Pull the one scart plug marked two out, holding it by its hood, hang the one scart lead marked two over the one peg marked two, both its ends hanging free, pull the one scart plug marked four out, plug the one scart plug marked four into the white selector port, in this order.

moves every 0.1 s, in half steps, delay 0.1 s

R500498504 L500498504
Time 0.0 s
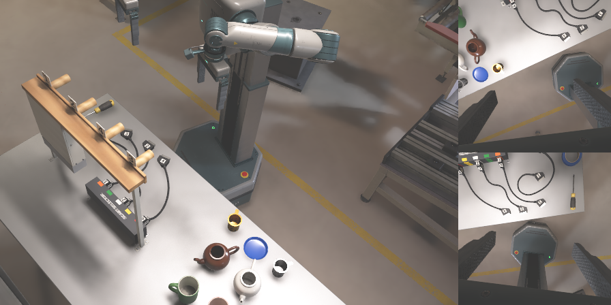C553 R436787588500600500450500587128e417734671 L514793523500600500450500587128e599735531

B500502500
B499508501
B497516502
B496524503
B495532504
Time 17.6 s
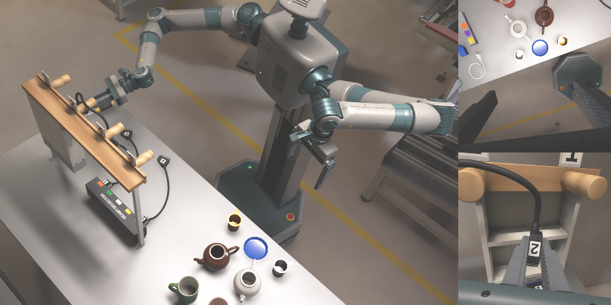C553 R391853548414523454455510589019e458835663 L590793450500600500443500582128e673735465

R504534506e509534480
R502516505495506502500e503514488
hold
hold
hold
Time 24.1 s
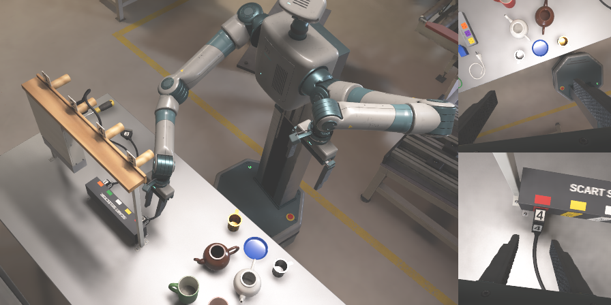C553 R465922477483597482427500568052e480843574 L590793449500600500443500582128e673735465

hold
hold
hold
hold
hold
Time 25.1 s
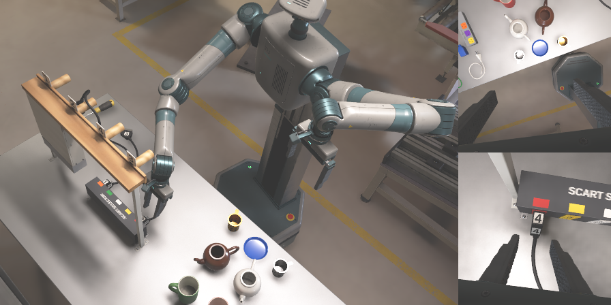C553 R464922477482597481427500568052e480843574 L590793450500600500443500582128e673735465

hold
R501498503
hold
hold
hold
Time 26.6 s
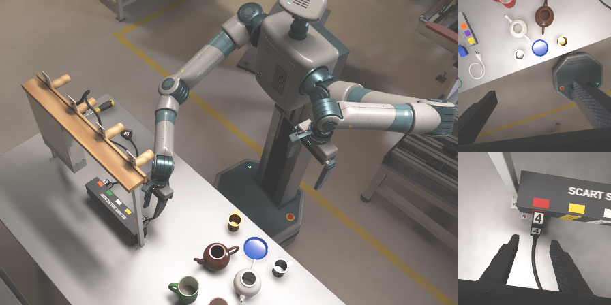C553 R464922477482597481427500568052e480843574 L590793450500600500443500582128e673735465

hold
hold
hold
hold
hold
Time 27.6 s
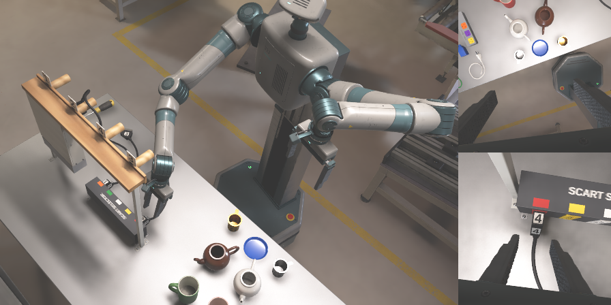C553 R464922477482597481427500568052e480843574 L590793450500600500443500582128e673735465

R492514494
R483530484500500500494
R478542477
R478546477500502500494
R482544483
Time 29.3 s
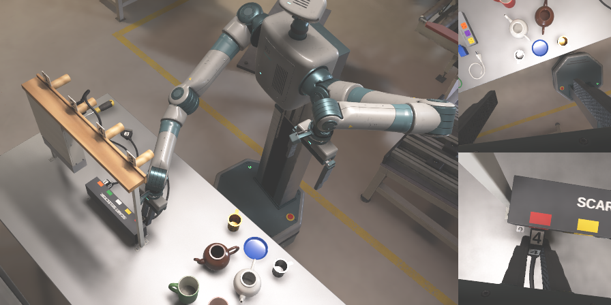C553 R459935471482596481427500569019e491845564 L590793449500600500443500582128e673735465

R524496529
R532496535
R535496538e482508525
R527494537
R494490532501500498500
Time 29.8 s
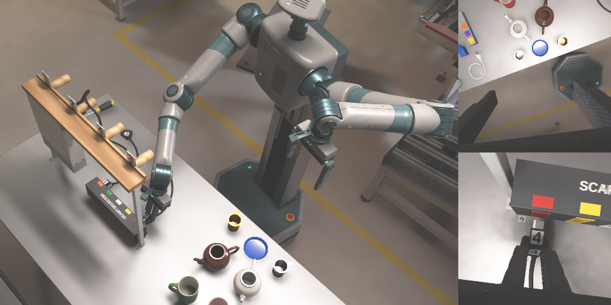C553 R464934477482596480427500569019e485848572 L590792450500600500443500582128e674735465

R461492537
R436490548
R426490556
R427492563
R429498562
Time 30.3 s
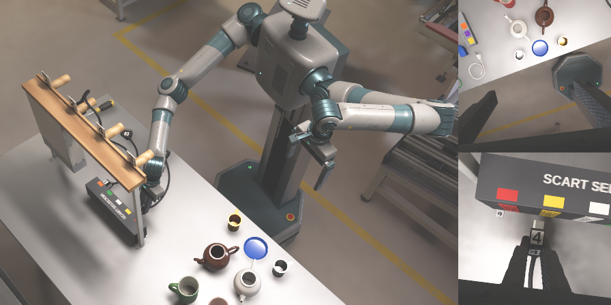C553 R452933486482597481427500569019e477847582 L589793449500600500443500582128e673735465

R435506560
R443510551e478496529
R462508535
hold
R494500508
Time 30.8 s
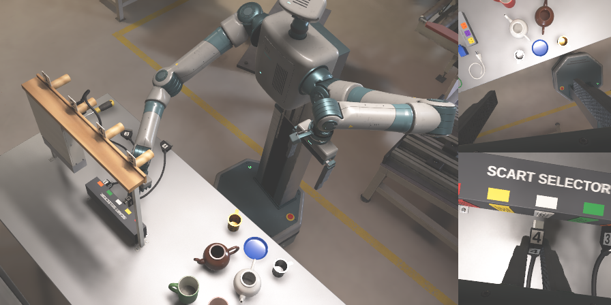C553 R441935496483597481427500569019e472847589 L590793449500600500443500582128e673735465

hold
hold
R498494499
R495490497
R494490495
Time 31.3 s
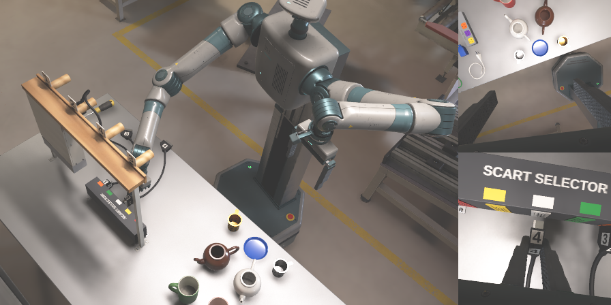C553 R441934496482597481427500569019e472847589 L590793450500600500443500582128e673735465

hold
R496496498
R496498498
R494498495
R493498492
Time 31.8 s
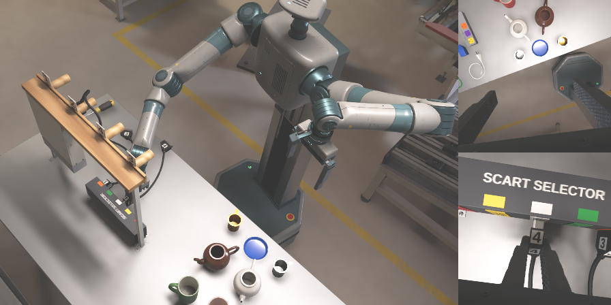C553 R439934494482597481427500569019e473846587 L590793450500600500443500582128e673735465

R491496491
R488498488497500501500
R484498486
R482498483
R479498479
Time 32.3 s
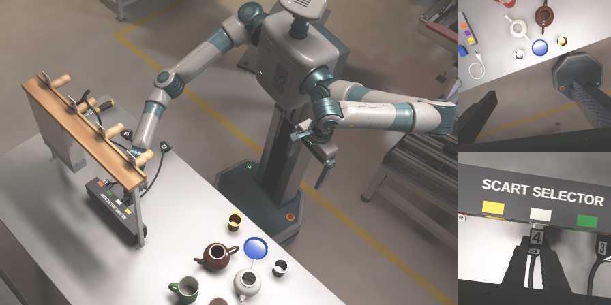C553 R438933493483597481427501569019e475845584 L590793450500600500443500582128e673735465

R476498476
R476498476
hold
hold
R483498484
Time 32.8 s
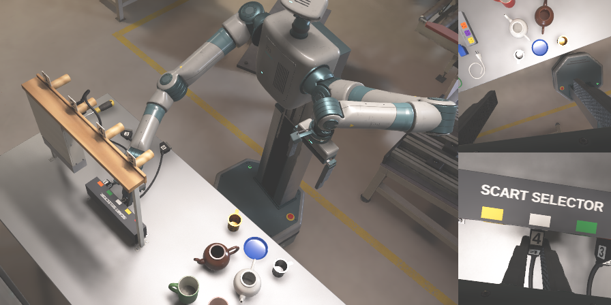C553 R437933492484597482427501569019e477844579 L590793450500600500443500582128e672735464

R489498491
R496498498
R503498503
R506498507
R506498507
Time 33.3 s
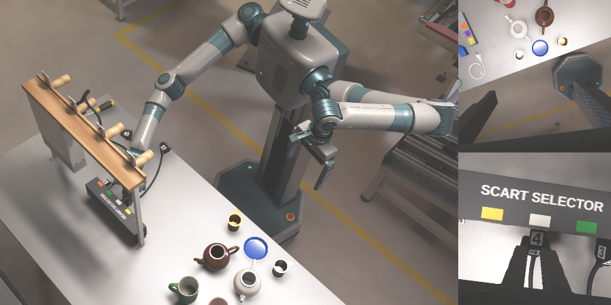C553 R437934492483597482427500569019e475845583 L589793449500600500443500582128e673735464

R506498507497500503500
hold
hold
hold
R503498503500500500511
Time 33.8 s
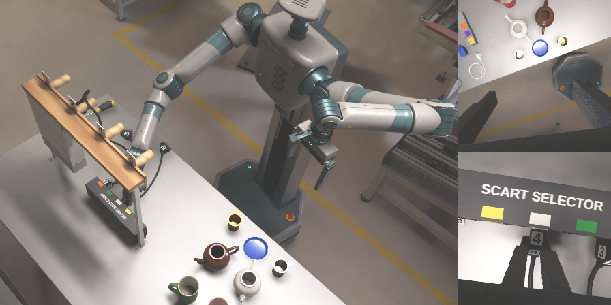C553 R437934492482597481427500569019e474846584 L590793449500600500443500582128e673735465

R502500501500500500526
hold
R501496503
R512482517
R528466535
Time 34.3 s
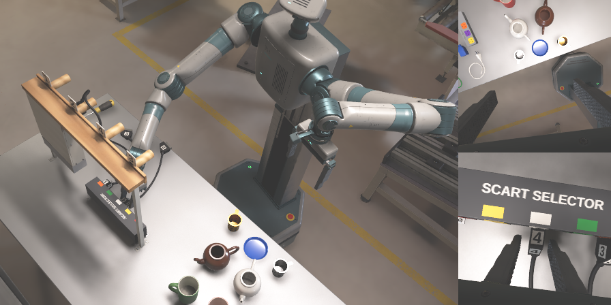C553 R438933493482597481427500569045e474846585 L590793449500600500443500582128e673735465

R543452551
R550444558e456492577
R553440562e458488571
R554440560e464486565
R553444557e471488557
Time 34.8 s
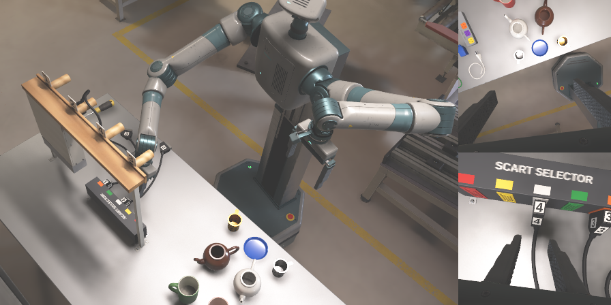C553 R448922504482596480427500569045e465844601 L590793450500600500443500582128e673735465

R547450550e478488547
R530466536
R515482520
hold
hold
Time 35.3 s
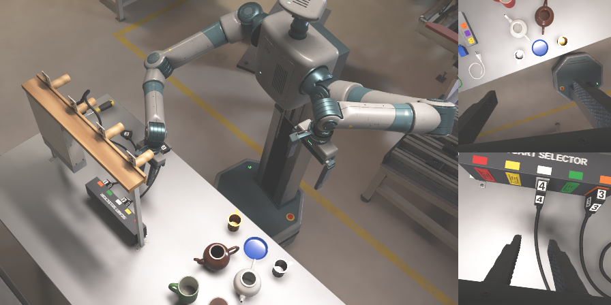C553 R454915510482596481427500569045e462843608 L590793450500600500443500582128e673735465

hold
hold
hold
hold
hold
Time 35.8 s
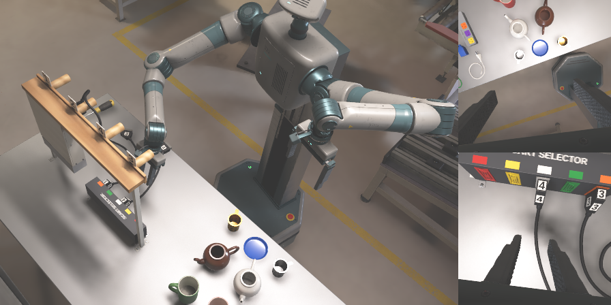C553 R454915510482597481427500569045e462843608 L590793450500600500443500582128e673735465

hold
hold
hold
hold
hold
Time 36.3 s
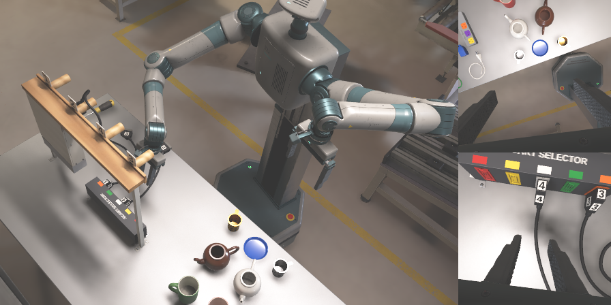C553 R454915510482597481427500569045e462843608 L590793450500600500443500582128e673735465

done
